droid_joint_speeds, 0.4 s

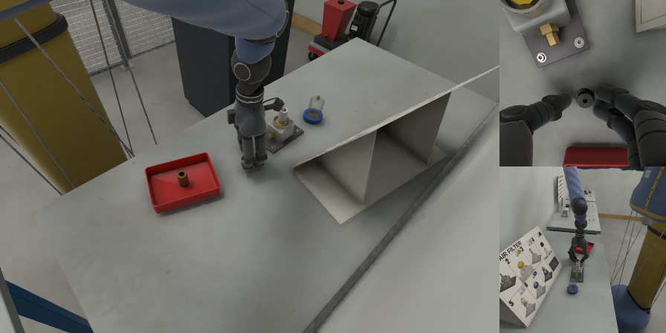R joints 88 9 -121 102 -59 -8 -137, 624 70 25, 0 0 -100, 74 -67 0, 32, tips 0 -28 176, 15 27 178, -15 27 178. Torso joints 900. Camera 854 -369 590, -28 56 -78, 87 49 4

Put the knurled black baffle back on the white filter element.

[0.00, 0.00, 0.00, 0.00, 0.00, 0.00, 0.00, 0.88, 0.000, 0.017, 0.001, 0.000, -0.015, 0.000, 0.000, -0.013, 0.001, 0.000]
